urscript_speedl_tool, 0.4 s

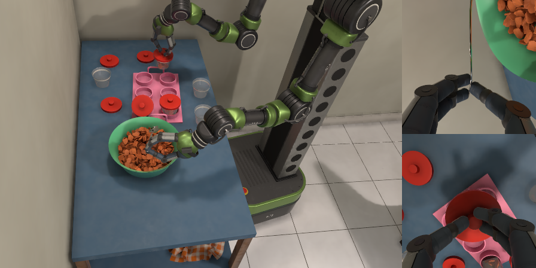R -67 908 1266, -1 100 1, 91 1 -42, 9, tips 0 -8 143, 12 15 145, -12 21 146. L -65 880 704, -98 19 -6, 20 90 -38, 0, tips 0 9 144, 12 -5 146, -12 -5 146. Base. Camera 1839, 8 75 66, 99 -11 0

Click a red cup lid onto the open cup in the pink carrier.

speedl(in_tool([-0.013, 0.039, 0.008, 0.00, -0.01, -0.12]), a=5) # right
rq_move(255) # right
set_thumb([0.000, -0.015, 0.012]) # right
set_index([0.000, 0.010, 0.007]) # right
set_middle([0.000, 0.010, 0.006]) # right
speedl(in_tool([0.000, 0.000, 0.000, 0.00, 0.00, 0.00]), a=5) # left
rq_move(255) # left
set_thumb([0.000, 0.000, 0.000]) # left
set_index([0.000, 0.000, 0.000]) # left
set_middle([0.000, 0.000, 0.000]) # left
set_base([0.000, 0.000, 0.000])
